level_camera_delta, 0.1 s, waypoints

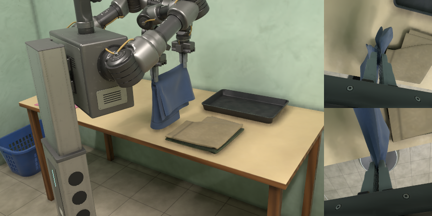R -64 511 1528, -1 100 1, 81 2 -59, 5. L 78 509 1720, -2 100 1, 80 2 -59, 7. Base. Camera 797, -2 39 92, 100 6 0

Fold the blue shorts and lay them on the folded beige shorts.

R512512486500500498495 L512512487498499498493 B500500500
